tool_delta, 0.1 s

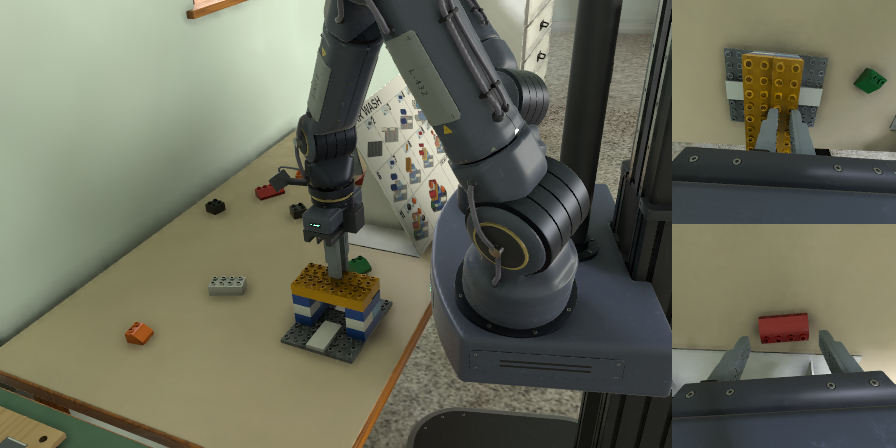R 22 593 1341, 19 98 -6, 30 0 95, 80. L -35 538 811, 1 100 -1, 46 0 89, 13. Base. Camera 639, -4 49 87, 100 7 0

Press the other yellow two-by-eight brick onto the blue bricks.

R500500500 L499500509500500500500 B500500500
